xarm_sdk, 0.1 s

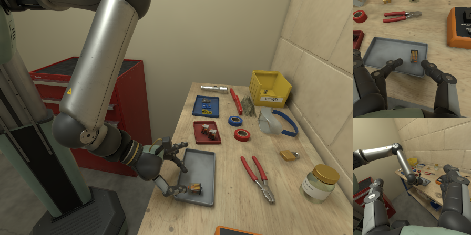R 575 -53 455, -14 99 -7, 97 13 -19, 126, tips 0 -75 145, 23 74 147, 0 74 147, -23 74 147. L 551 416 61, 39 66 -64, 80 -59 -12, 39, tips 0 29 145, 23 -102 129, 0 -28 146, -23 -103 129. Camera 800 240 463, -70 45 -55, 54 84 -1
right.set_servo_cartesian([575.3, -52.7, 455.3, -110.2, -78.4, 28.1])
right.set_gripper_position(850)
right.move_thumb(0.0, -75.3, 145.1)
right.move_index(23.0, 73.6, 146.7)
right.move_middle(0.0, 73.6, 146.7)
right.move_ring(-23.0, 73.6, 146.7)
left.set_servo_cartesian([550.9, 415.7, 61.0, -169.3, -49.6, 45.5])
left.set_gripper_position(263)
left.move_thumb(0.0, 29.0, 144.7)
left.move_index(23.0, -102.3, 129.3)
left.move_middle(0.0, -27.7, 146.5)
left.move_ring(-23.0, -102.6, 129.2)

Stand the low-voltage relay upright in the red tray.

right.set_servo_cartesian([575.4, -51.9, 455.3, -110.6, -78.4, 28.4])
left.set_servo_cartesian([560.7, 428.7, 40.7, -171.0, -49.8, 45.2])
left.set_gripper_position(201)
left.move_thumb(0.0, 24.7, 144.7)
left.move_index(23.0, -102.8, 129.7)
left.move_middle(0.0, -23.6, 146.5)
left.move_ring(-23.0, -101.9, 130.3)
